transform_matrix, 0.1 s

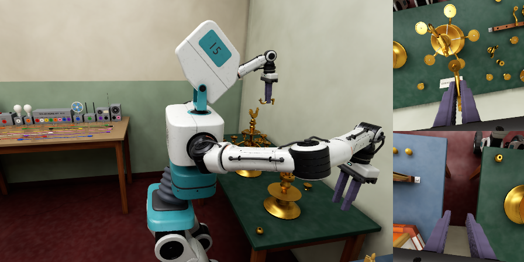R 507 -351 249, -10 0 -100, 6 100 0, 32. L 561 338 458, 9 0 -100, 3 100 0, 9. Base. Camera -117 -894 741, 18 92 -34, 98 -19 2
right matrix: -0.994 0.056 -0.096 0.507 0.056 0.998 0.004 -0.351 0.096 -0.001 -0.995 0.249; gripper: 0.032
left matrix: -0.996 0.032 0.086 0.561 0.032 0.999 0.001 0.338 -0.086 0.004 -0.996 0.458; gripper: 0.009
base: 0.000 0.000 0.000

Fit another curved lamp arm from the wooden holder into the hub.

right matrix: -0.994 0.056 -0.097 0.507 0.056 0.998 0.005 -0.351 0.097 -0.001 -0.995 0.249
left matrix: -0.996 -0.003 0.084 0.557 -0.003 1.000 -0.004 0.285 -0.084 -0.005 -0.996 0.461; gripper: 0.000
